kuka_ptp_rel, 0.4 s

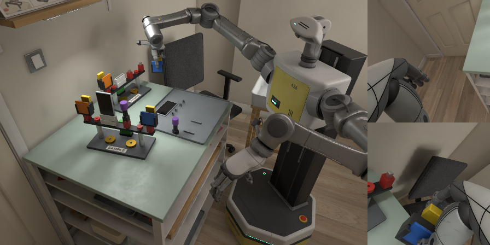R joints 110 87 -114 76 -96 106 -61, 535 -603 213, -1 1 -100, -49 -87 -1, 42, tips 14 22 134, 26 80 135, 7 80 135, -11 46 60. L joints 66 86 -48 127 72 -76 60, 604 339 233, 0 0 -100, -100 0 0, 104, tips 9 10 133, 25 -112 135, 6 -113 135, -11 -113 131. Torso joints 625. Base. Camera 936 763 872, -30 -73 -61, -93 38 0

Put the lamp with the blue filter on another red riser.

R: PTP_REL {A1 1.98, A2 4.46, A3 -0.80, A4 -4.95, A5 -5.58, A6 -18.25, A7 -33.52}
R: GRIP(27.5)
R: SET_thumb({thumb_x 1.0, thumb_y 1.0, thumb_z 0.0})
